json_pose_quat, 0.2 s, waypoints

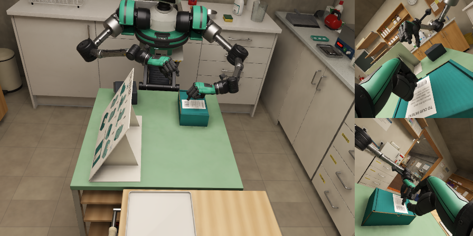R 501 60 989, 22 61 -77, 27 71 64, 17, tips 15 25 124, 15 69 126, 7 43 74, -10 40 66, -21 39 59. L 560 143 899, 2 -58 -82, -2 82 -58, 0, tips 21 -44 81, 17 -46 124, 6 -43 74, -10 -40 66, -22 -39 59. Base. Camera 1763 -23 1683, -80 8 -60, 3 100 9
{"right": {"position": [0.501, 0.060, 0.989], "rotation": [0.056, 0.169, 0.924, 0.338], "gripper": 0.017, "thumb": [0.015, 0.025, 0.124], "index": [0.015, 0.069, 0.126], "middle": [0.007, 0.043, 0.074], "ring": [-0.010, 0.040, 0.066], "little": [-0.021, 0.039, 0.059]}, "left": {"position": [0.560, 0.143, 0.899], "rotation": [0.006, -0.012, 0.953, -0.304], "gripper": 0.000, "thumb": [0.021, -0.044, 0.081], "index": [0.017, -0.046, 0.124], "middle": [0.006, -0.043, 0.074], "ring": [-0.010, -0.040, 0.066], "little": [-0.022, -0.039, 0.059]}, "base": [0.000, 0.000, 0.000]}

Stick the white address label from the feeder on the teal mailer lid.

{"right": {"position": [0.500, 0.060, 0.989], "rotation": [0.057, 0.169, 0.924, 0.338], "middle": [0.007, 0.044, 0.074]}, "left": {"position": [0.539, 0.179, 0.931], "rotation": [0.006, -0.012, 0.967, -0.253], "thumb": [0.021, -0.045, 0.081], "index": [0.017, -0.048, 0.125]}}
